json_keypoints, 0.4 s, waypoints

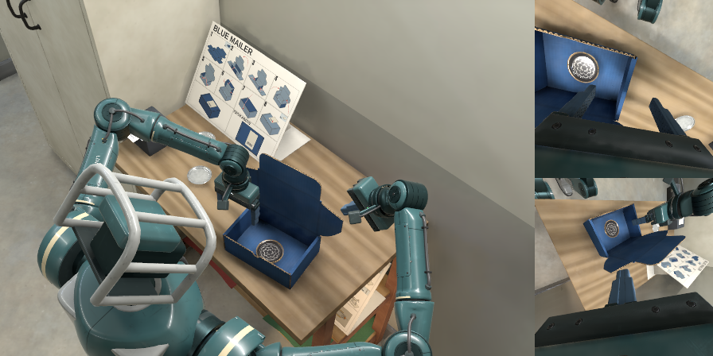R 498 -187 294, 7 62 -78, 8 78 63, 0. L 441 99 113, 1 -1 -100, -7 100 -1, 94. Base. Camera -239 -522 1340, 51 39 -76, 61 -79 0
{"right": {"points": [489.1, -261.5, 388.1, 496.8, -194.7, 288.2, 498.3, -179.2, 300.7]}, "left": {"points": [439.5, 100.0, 233.2, 436.8, 156.4, 112.8, 445.0, 42.2, 113.5]}, "base": [0.0, 0.0, 0.000]}

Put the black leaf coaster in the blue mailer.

{"right": {"points": [489.1, -261.2, 388.3, 496.8, -194.8, 288.2, 498.3, -179.1, 300.8]}, "left": {"points": [444.9, 222.8, 233.1, 440.5, 279.2, 112.7, 451.5, 165.3, 113.4]}, "base": [-0.1, -0.3, 0.000]}
